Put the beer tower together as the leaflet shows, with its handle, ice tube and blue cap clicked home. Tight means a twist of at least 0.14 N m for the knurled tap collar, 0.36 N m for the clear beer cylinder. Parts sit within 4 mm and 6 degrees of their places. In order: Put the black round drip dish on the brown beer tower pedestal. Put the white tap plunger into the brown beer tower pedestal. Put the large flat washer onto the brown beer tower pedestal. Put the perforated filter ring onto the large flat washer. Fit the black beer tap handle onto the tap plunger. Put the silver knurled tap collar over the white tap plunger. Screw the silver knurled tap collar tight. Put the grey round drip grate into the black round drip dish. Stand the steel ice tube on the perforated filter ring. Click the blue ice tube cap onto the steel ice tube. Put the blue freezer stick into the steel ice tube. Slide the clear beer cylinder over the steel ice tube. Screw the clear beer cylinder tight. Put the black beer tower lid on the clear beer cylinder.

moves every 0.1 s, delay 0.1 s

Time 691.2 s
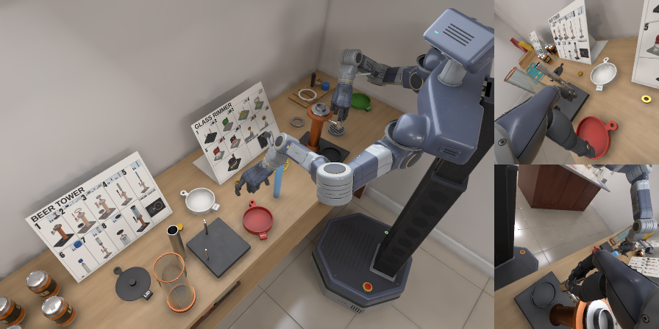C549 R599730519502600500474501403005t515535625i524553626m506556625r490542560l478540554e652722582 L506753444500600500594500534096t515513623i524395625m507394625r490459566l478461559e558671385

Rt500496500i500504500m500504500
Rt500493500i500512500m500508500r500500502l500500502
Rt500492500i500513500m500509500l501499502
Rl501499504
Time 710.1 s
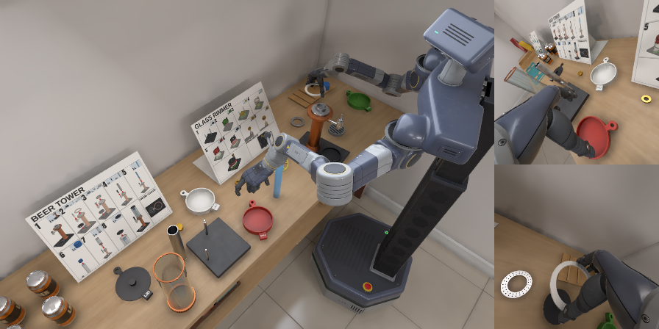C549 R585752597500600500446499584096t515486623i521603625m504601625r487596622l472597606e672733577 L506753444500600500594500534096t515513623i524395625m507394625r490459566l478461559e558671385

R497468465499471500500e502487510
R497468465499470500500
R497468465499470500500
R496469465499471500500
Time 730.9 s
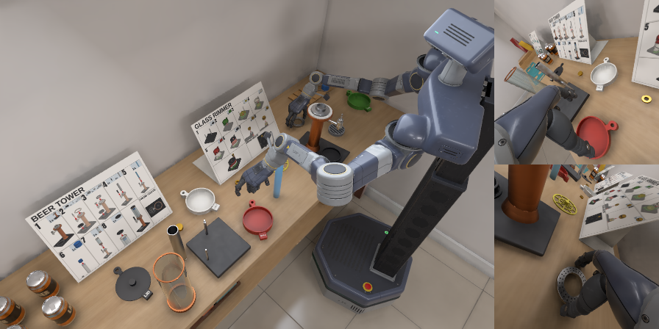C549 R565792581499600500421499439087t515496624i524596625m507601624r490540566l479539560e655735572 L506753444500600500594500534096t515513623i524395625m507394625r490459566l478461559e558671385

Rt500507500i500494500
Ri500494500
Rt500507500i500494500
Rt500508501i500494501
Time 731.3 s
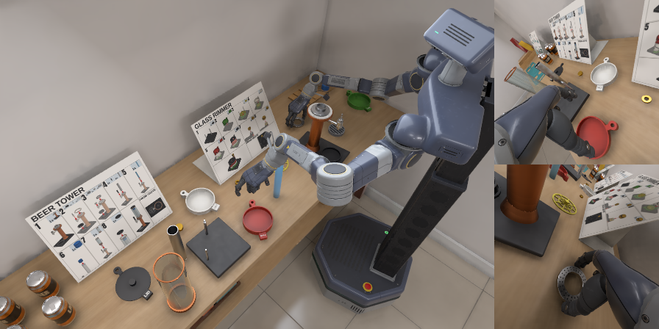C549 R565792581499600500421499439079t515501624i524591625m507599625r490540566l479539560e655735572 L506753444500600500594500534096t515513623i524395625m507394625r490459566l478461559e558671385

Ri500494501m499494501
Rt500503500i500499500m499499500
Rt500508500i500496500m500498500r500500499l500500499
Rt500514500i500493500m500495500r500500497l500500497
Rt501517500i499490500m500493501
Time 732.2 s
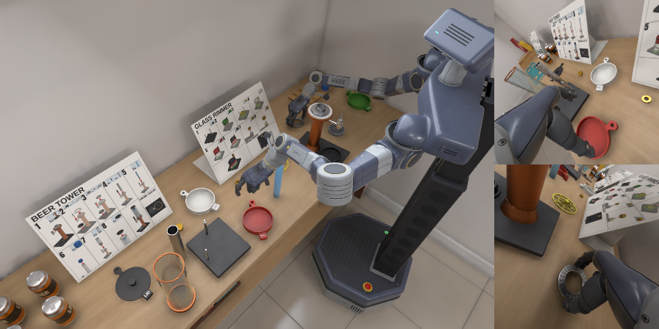C549 R565792582499600500420500439072t515506624i524589625m507595625r490540563l479539557e655735573 L506753444500600500594500534096t515513623i524395625m507394625r490459566l478461559e558671385

Rr500500497l500500498
hold
Rr500501497l500500498
hold
hold
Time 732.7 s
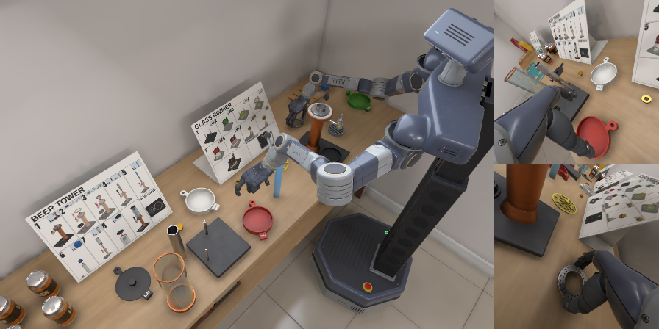C549 R565792581499600500420500439071t515506624i524589625m507595625r490540558l479540553e655735573 L506753444500600500594500534096t515513623i524395625m507394625r490459566l478461559e558671385

Rr500501499l500501499
hold
hold
Rr499501499l500501499
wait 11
R503496500
R503485500500499499500
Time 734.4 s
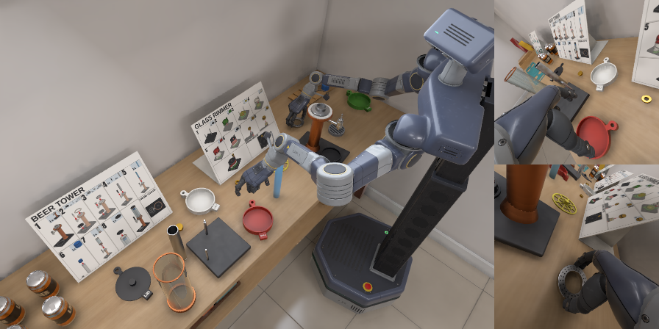C549 R565792581500600500420500439070t515507625i524589625m507594625r490542556l478542551e655735573 L506753444500600500594500534096t515513623i524395625m507394625r490459566l478461559e558671385

R502474500e503492509
R502467499e503490510
R502461496499499500500e502489509
R502455492t503515499i498487500m500497500r500501500e501488510
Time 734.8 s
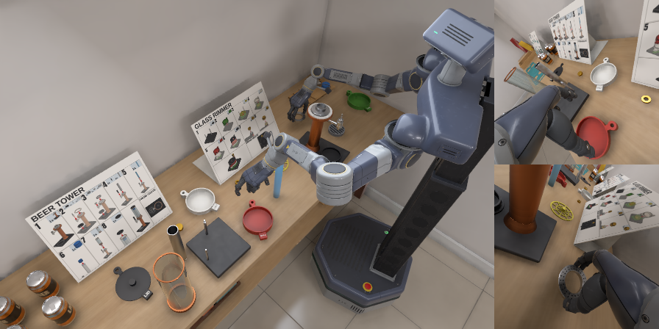C549 R566781581500600500421500439069t515507625i524590625m507591626r490542556l478542551e657733575 L506753444500600500594500534096t515513623i524395625m507394625r490459566l478461559e558671385

R502452490500499500500e501487510
R503450488500499500500e499486510
R504449485500498500500e497485510
R505450483e495484510
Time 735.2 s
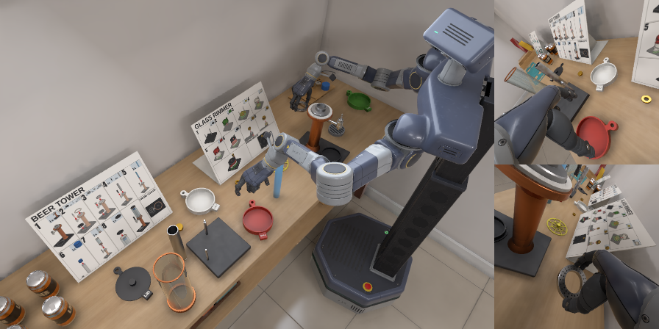C549 R566759576500600500422500437069t516507624i523590625m506591626r490543556l478542551e658727580 L506753444500600500594500534096t515513623i524395625m507394625r490459566l478461559e558671385

R505451481499498500500e494483510
R506452479e493482509
R507454476500498499500t500515499m500498500e492483508
R509457473500498499500e490483507
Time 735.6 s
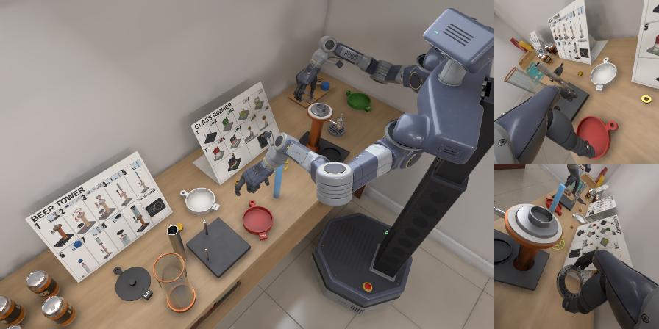C549 R568738568500600500424500435069t516507624i523590625m506591626r490543556l478542551e656720584 L506753444500600500594500534096t515513623i524395625m507394625r490459566l478461559e558671385

R511461467500497500500e491485505
R512466463500497500500e491487504
R514474458499497499500e491491502
R516482455499497499500
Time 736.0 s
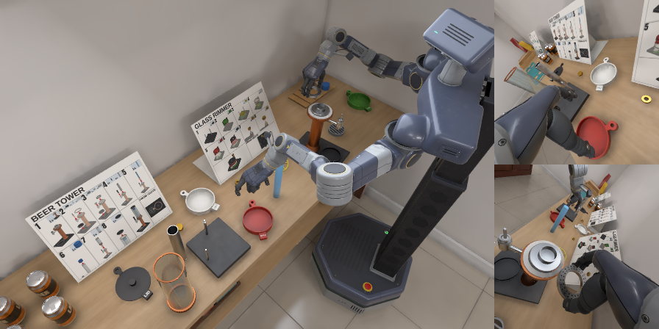C549 R573722553500600501427500432069t515507624i523590625m506591626r490543556l478542551e653713587 L506753444500600500594500534096t515513623i524395625m507394625r490459566l478461559e558671385

R515494459500498500500
R513505465500498500500
R509510477
R505511489499499500500
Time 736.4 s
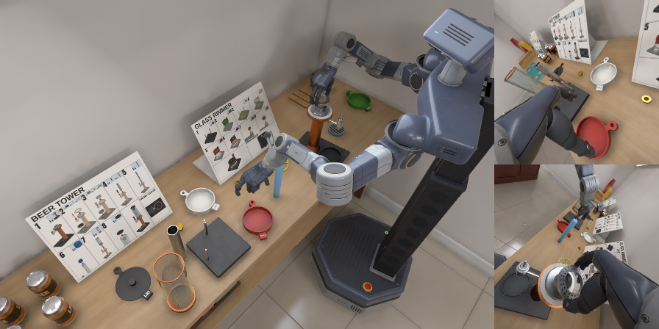C549 R579720536501600501429501429069t515507624i523590625m506591626r490543556l478542551e650714586 L506753444500600500594500534096t515513623i524395625m507394625r490459566l478461559e558671385

R503508497
hold
R501500500
hold
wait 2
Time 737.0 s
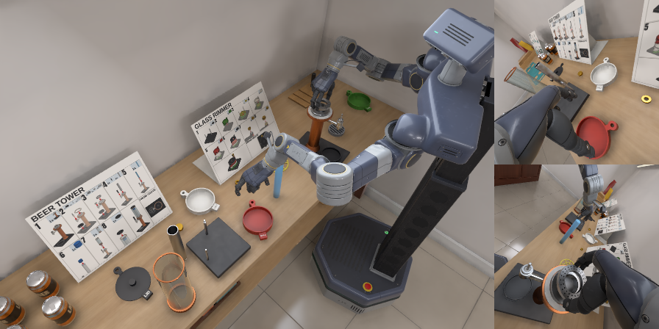C549 R579723534501600500429500429069t515507624i523590625m506591626r490543556l478542551e650717584 L506753444500600500594500534096t515513623i524395625m507394625r490459566l478461559e558671385

hold
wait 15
R504499503496500504500
R506499505493500507500
R506500505492500508500
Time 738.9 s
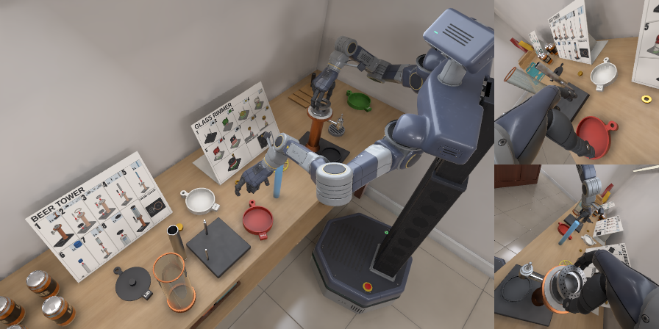C549 R580723535497600496429495429069t515507624i523590625m506591626r490543556l478542551e652718584 L506753444500600500594500534096t515513623i524395625m507394625r490459566l478461559e558671385

R505501504493500507500
R503504502496500504500
R501506500
R499504497501500499500
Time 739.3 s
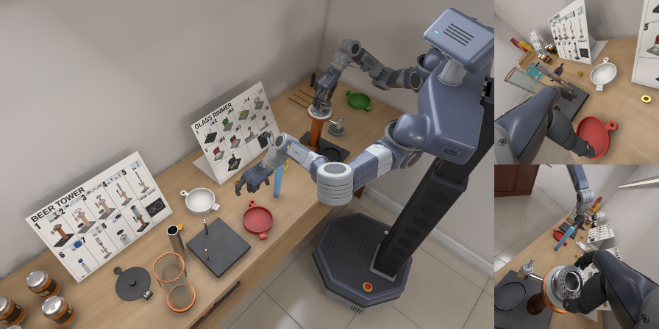C549 R581724536489599488430483430069t515507624i523590625m506591626r490543556l478542551e659726581 L506753444500600500594500534096t515513623i524395625m507394625r490459566l478461559e558671385

R497501496502500498500
R497501496505500495500e487484508
R498502497508500492500
R500502498508500493500
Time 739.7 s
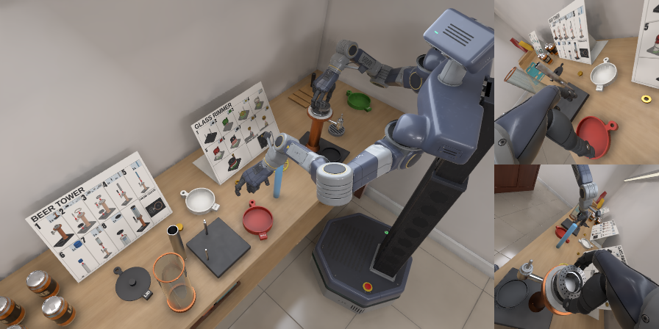C549 R579726535495600494430492429069t515506624i523589625m506591626r490543556l478542551e656724582 L506753444500600500594500534096t515513623i524395625m507394625r490459566l478461559e558671385

R501503499505500495500
hold
R502500501501500499500
hold
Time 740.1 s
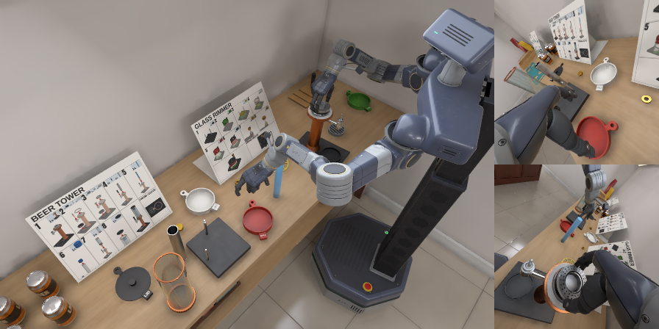C549 R580727535501600500429501429069t515506624i523589625m506591626r490543556l478542551e652719584 L506753444500600500594500534096t515513623i524395625m507394625r490459566l478461559e558671385

hold
hold
R501503499
R501507499499500501500
hold
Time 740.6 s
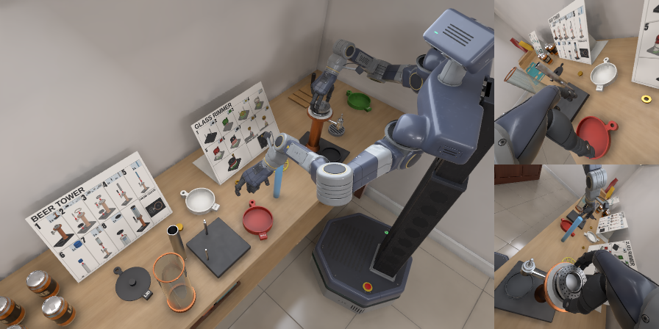C549 R580727535502600500430502429069t515507624i523590625m506591626r490543556l478542551e652719584 L506753444500600500594500534096t515513623i524395625m507394625r490459566l478461559e558671385

R501501500
Rt500515499i499487500
hold
hold
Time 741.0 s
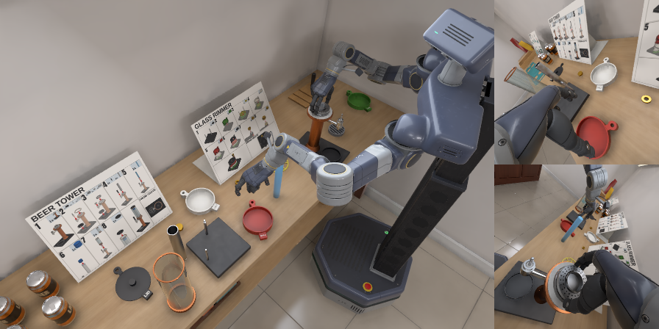C549 R579729535501600500430500429069t515507624i523590625m506591626r490543556l478542551e653720583 L506753444500600500594500534096t515513623i524395625m507394625r490459566l478461559e558671385

Rt501514500i499488500
Rt501507500i500494500m500499500
Rt501500500i500501500m500501500
Rt500498500i500502500m500502500
Rt500497500i500503500m500503500
Rt500496500i500503500m500504500
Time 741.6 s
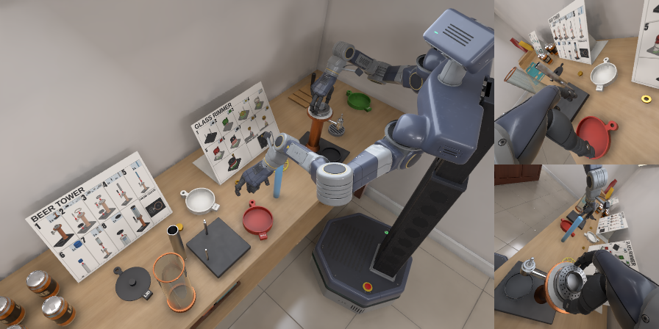C549 R579729535501600500430500429072t514505624i524591625m506592626r490543556l478542551e653720583 L506753444500600500594500534096t515513623i524395625m507394625r490459566l478461559e558671385

Rt500491500i500508500m500508500r500499502l500499502
Ri500506500m500505500r500497504l500499503
Rt501494500m500502500r500498506l501498506
Rr500499504
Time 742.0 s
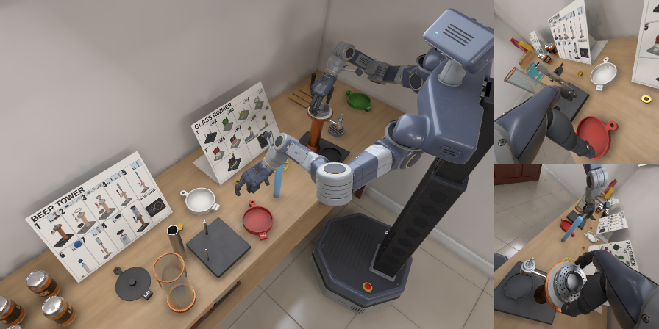C549 R579729535501600500430500429087t514497624i524599625m506599626r490541558l478541553e653720583 L506753444500600500594500534096t515513623i524395625m507394625r490459566l478461559e558671385

Rr500500502l500500503
Rr500500502l500500502
Rr500500502l500500502
Rr500500502
Rr500500502
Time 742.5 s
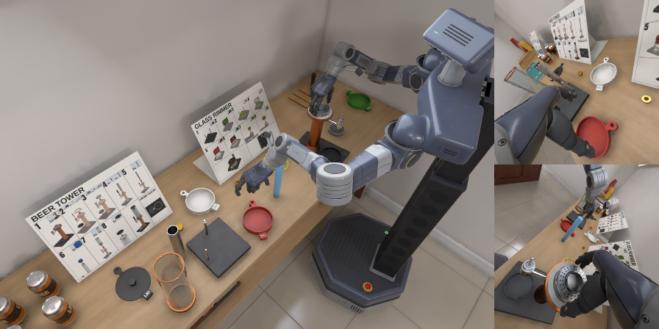C549 R579729535501600500430500429089t515495624i524599625m506599626r490540564l478540558e653720583 L506753444500600500594500534096t515513623i524395625m507394625r490459566l478461559e558671385

Rr500500502l501500501
hold
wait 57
R501490500 L504491498500502500500t500495502i500502501m500501500
R501479500 L507482497500505500500t500484502i500510501m500510500
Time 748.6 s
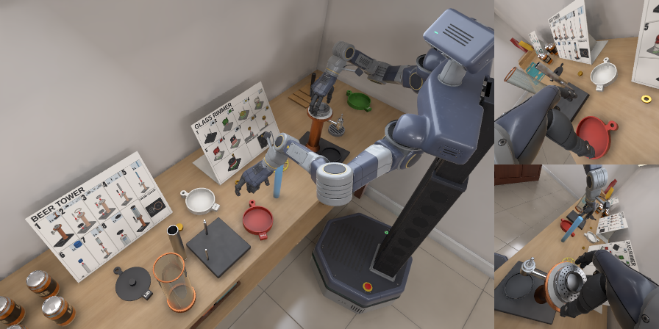C549 R579728535501600500430500429089t515495624i524599625m506599626r490540566l479540559e653720583 L506753444500600500594500534096t515513623i524396625m507394625r490459566l478461559e558671385

R503473502 L510473495500508500500t500483502i500512501m500512500e516494481
R506473507500501500500 L513465493501512500500i500511500m500511500e523501474
R515482520500502500500 L515459492501514500500t500491499i500509499m500512500e528498472
R526493532500504500500 L516455491500515500500t500490500i500509500m500512500e530497474
